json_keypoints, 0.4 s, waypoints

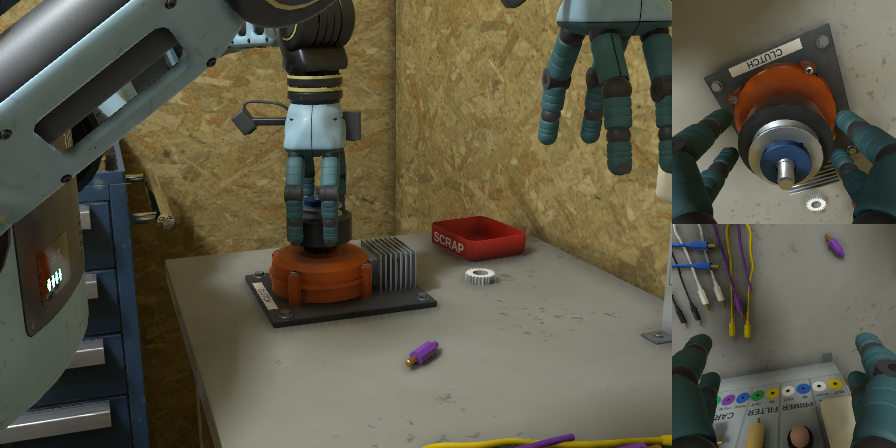R 545 -61 217, 0 0 -100, 0 100 0, 112, tips 19 -66 131, 19 66 131, -19 66 131, -19 -66 131. L 349 219 89, 0 0 -100, 20 98 0, 82, tips 18 49 131, 19 -49 131, -19 -48 131, -19 49 131. Base. Camera 279 -624 313, 10 96 -26, 99 -11 -2
{"right": {"points": [545.3, -61.1, 336.8, 545.0, -127.2, 217.0, 545.0, 4.5, 216.7], "thumb": [18.6, -65.8, 131.2], "index": [18.6, 65.7, 131.2], "middle": [-18.6, 65.7, 131.2], "ring": [-18.6, -65.7, 131.2]}, "left": {"points": [349.3, 219.4, 209.2, 359.5, 269.1, 89.1, 339.0, 169.3, 89.3], "thumb": [18.4, 49.1, 130.8], "index": [18.6, -49.1, 130.8], "middle": [-18.6, -48.4, 131.1], "ring": [-18.6, 48.6, 131.1]}, "base": [0.0, 0.0, 0.000]}

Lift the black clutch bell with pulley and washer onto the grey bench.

{"right": {"points": [545.1, -61.1, 336.8, 544.9, -127.1, 216.9, 545.0, 4.6, 216.7]}, "left": {"points": [350.4, 220.6, 208.4, 358.1, 260.0, 88.2, 342.4, 180.1, 88.6], "thumb": [18.4, 36.0, 130.8], "index": [18.6, -36.1, 130.8], "middle": [-18.6, -36.4, 131.1], "ring": [-18.6, 36.6, 131.2]}, "base": [-0.2, -0.2, 0.000]}
